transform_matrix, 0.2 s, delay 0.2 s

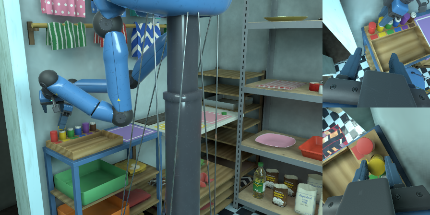R 564 186 838, 11 32 -94, 93 -36 -1, 36. L 388 309 985, 61 -36 -71, -50 -86 0, 60. Base. Camera -889 970 1323, 66 -71 -24, -74 -68 -1
right matrix: 0.339 0.934 0.115 0.564 0.878 -0.357 0.319 0.186 0.339 -0.007 -0.941 0.838; gripper: 0.036
left matrix: 0.612 -0.502 0.611 0.388 -0.352 -0.865 -0.359 0.309 0.708 0.005 -0.706 0.985; gripper: 0.060
base: 0.000 0.000 0.000

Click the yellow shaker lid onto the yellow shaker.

right matrix: 0.338 0.934 0.117 0.565 0.877 -0.358 0.320 0.187 0.340 -0.005 -0.940 0.838; gripper: 0.000
left matrix: 0.612 -0.503 0.611 0.388 -0.352 -0.864 -0.359 0.309 0.709 0.005 -0.706 0.985
